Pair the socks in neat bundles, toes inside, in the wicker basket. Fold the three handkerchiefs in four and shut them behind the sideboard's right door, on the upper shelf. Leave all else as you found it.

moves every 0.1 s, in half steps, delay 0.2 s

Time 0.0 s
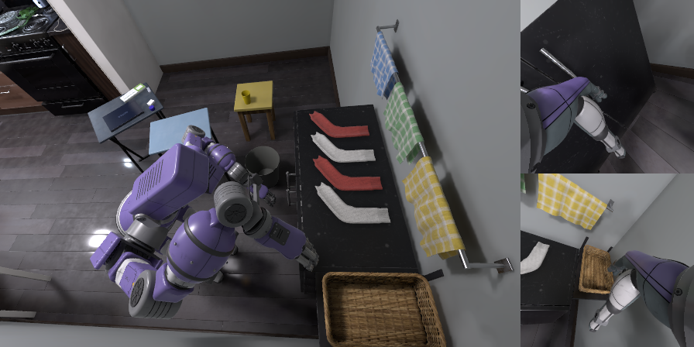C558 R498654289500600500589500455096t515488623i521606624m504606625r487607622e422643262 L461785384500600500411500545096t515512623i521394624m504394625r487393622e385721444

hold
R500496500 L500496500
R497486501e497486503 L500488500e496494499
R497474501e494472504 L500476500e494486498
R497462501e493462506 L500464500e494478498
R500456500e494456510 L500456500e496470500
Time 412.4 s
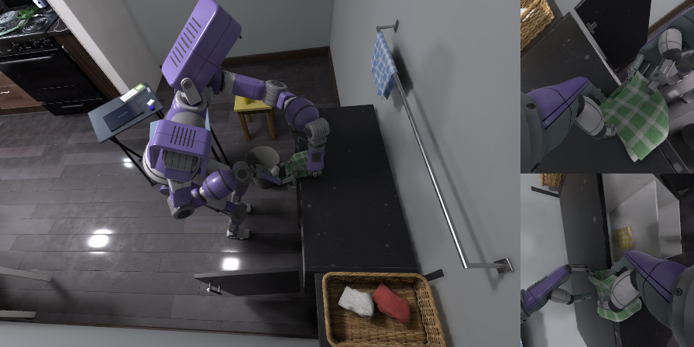C558 R502730394586492550539574445031t515525624i521570626m503571625r487570622e385723353 L524731397502590544503456590030t515476624i521431625m504431625r487430622e490683460

R507498464493498495500m501515503e488494498
R504500467495498496500m502512503e486494499
R496498471493498495500m501498500e482492497
R489494472491496496500m501492499e478488496
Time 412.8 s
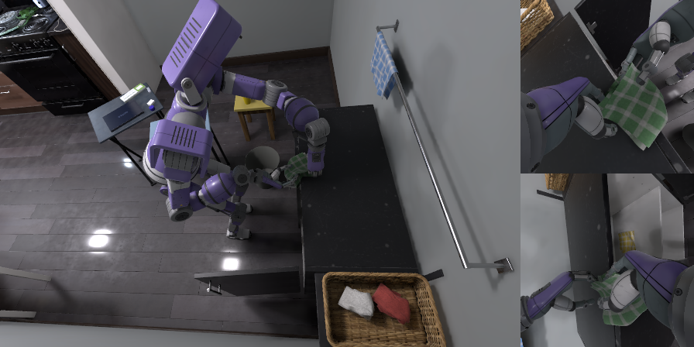C558 R503729388585493552541571443037t515525624i521570626m503584628r488570622e383721351 L524731397502590544503456590030t515476624i521431625m504431625r487430622e490683460

R487494473490496498500m500487498e478488496
R487496473488498498500m500489498e480488496
R487496473488498498500e480488496
R487494473488496498500e481488495
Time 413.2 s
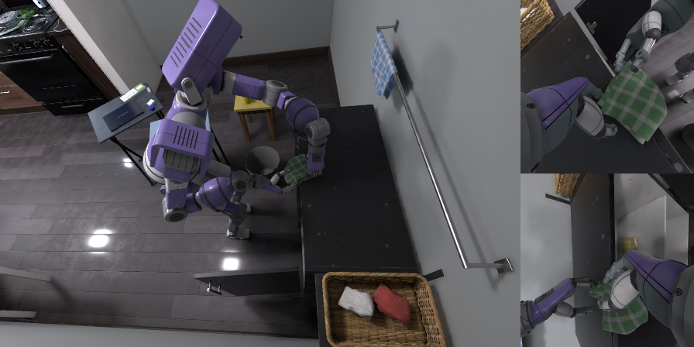C558 R501728381584495554543567439032t515525624i521570626m504574627r488570622e379719350 L524731397502590544503456590030t515476624i521431625m504431625r487430622e490683460

R489494479492496499500
R492496482494498500500
R495498490496500499500
hold
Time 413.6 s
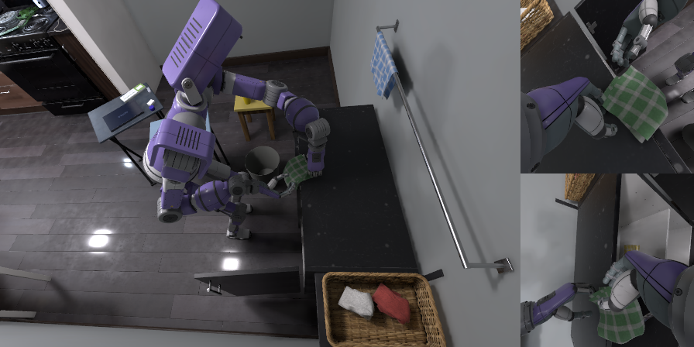C558 R498727376582498557546561435030t515525624i521570626m504570626r488570622e375717347 L524731397502590544503456590030t515476624i521431625m504431625r487430622e490683460

R500500500
hold
hold
hold
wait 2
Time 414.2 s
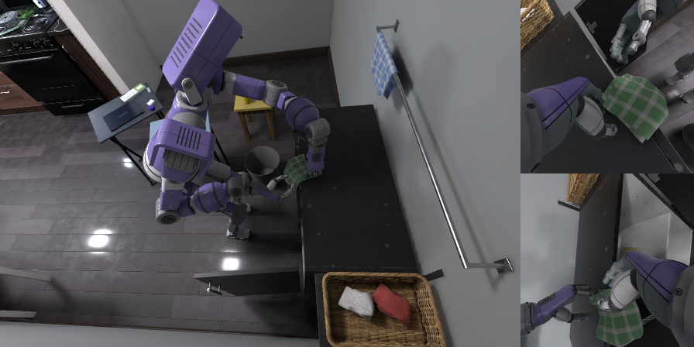C558 R498727375582498557546560435030t515525624i521570626m504570626r488570622e375716347 L524731397502590544503456590030t515476624i521431625m504431625r487430622e490683460

hold
Re494502528
Re489504551
Re489502560
Re492502559
Re495500558
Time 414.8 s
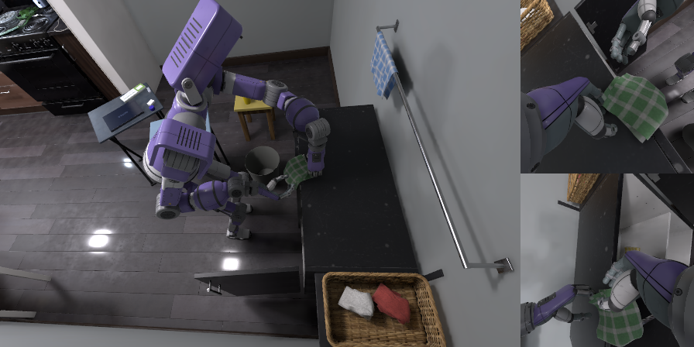C558 R498727375582498557546560435030t515525624i521570626m504570626r488570622e373717355 L524731397502590544503456590030t515476624i521431625m504431625r487430622e490683460

Re497500559
R498500499498500499500t500495500i500504500m500504500r500505500e498498549
R497500497493498497500t500490500i500510500m500510500r500510500e498498516
R498500495485496494500t500488500i500512500m500512500r500512500e494498487
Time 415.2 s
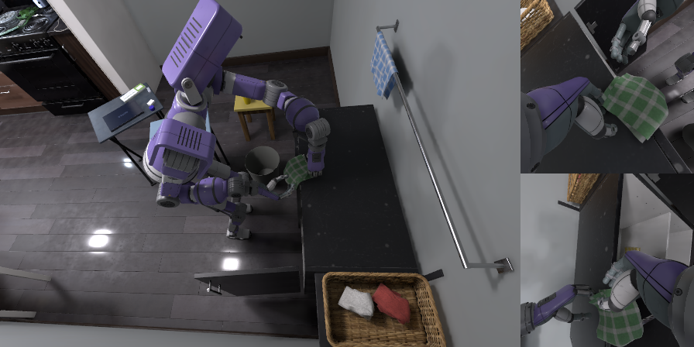C558 R498727375582498557547560435032t515523624i521571626m504571626r488571622e372717367 L524732397502590544503456590030t515476624i521431625m504431625r487430622e490683460

R496502494478494491500i500508500r500508500
R494500493474494490500
R492500493472492489500
R492500493472492489500
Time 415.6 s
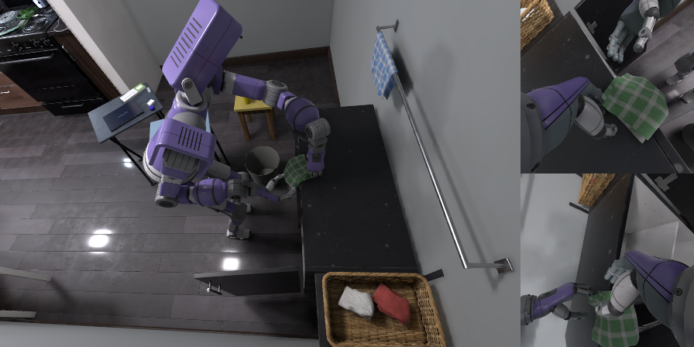C558 R497727374580501560553546429055t515512624i521582626m504582626r487583622e371716363 L524731397502590544503456590030t515476624i521431625m504431625r487430622e490683460

R492500493472492489500
R494502493474492490500
R493502495474492490500
R493502495472492489500
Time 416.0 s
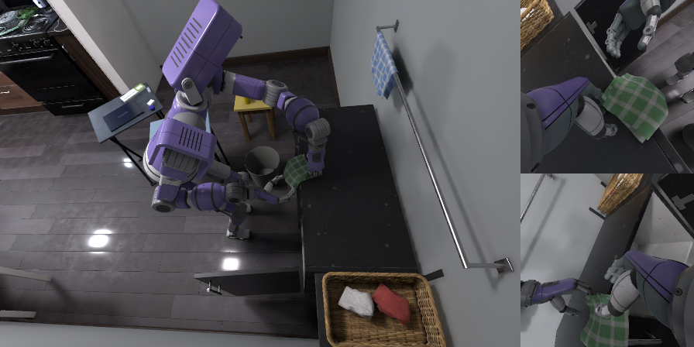C558 R495728373576509564561524425056t515512624i521582626m504583626r487583622e369715357 L524731397502590544503456590030t515476624i521431625m504431625r487430622e490683460

R493500495472492489500
R493500497475494488500
R494502498473494487500
R494502500472494489500
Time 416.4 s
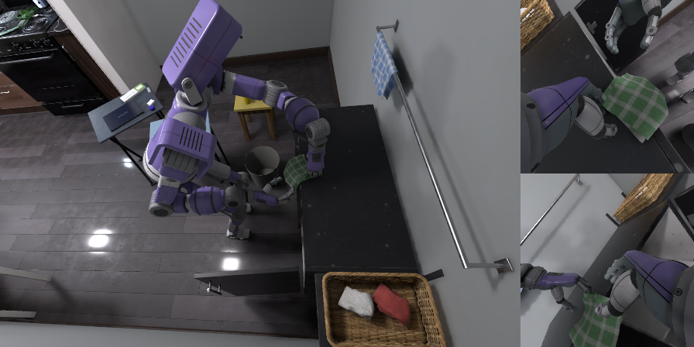C558 R493728372574515566566502425056t515512624i521582626m504583626r487583622e368713353 L524731397502590544503456590030t515476624i521431625m504431625r487430622e490683460

R494502500472496489500
R494504500473498487500
R493504502473498485500
R493502502473498485500
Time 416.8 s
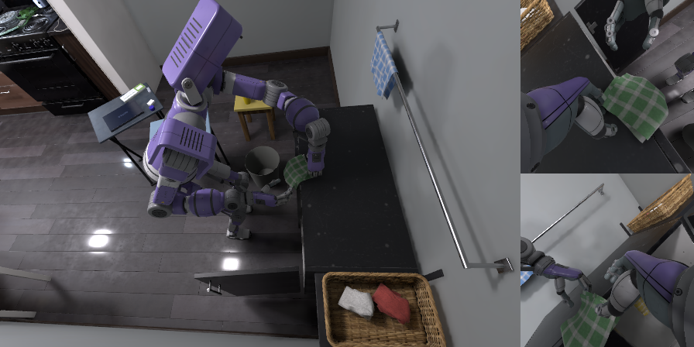C558 R492729372573521565568483429056t515512624i521582626m504583626r487583622e368713353 L524731397502590544503456590030t515476624i521431625m504431625r487430622e490683460

R493504502473498487500
R493506502473498487500
R493506502473500487500
R493506502473500485500
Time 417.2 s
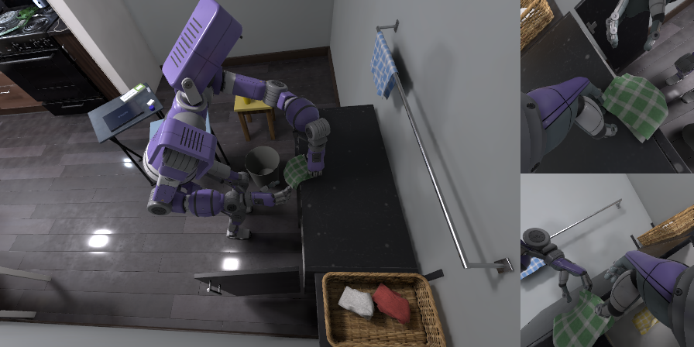C558 R491730372575526561566462435056t515512624i521582626m504583626r487583622e367713356 L524731397502590544503456590030t515476624i521431625m504431625r487430622e490683460

R492506503475498486500
R492506503473498487500
R493508502473498487500
R492508503473498487500
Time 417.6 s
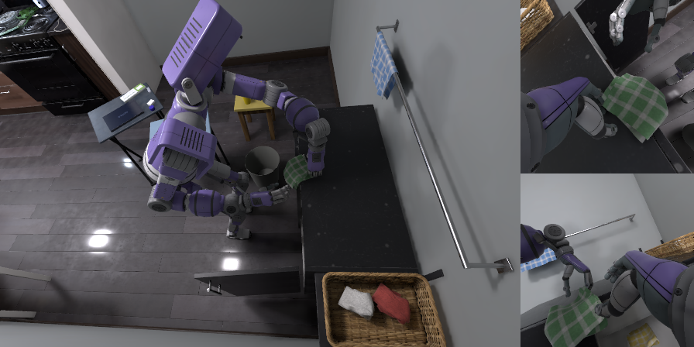C558 R489731372577530556561443446056t515512624i521582626m504583626r487583622e367713360 L524731397502590544503456590030t515476624i521431625m504431625r487430622e490683460

R492508503473498487500
R490510503473500485500
R490510503473500485500
R492510505473498487500
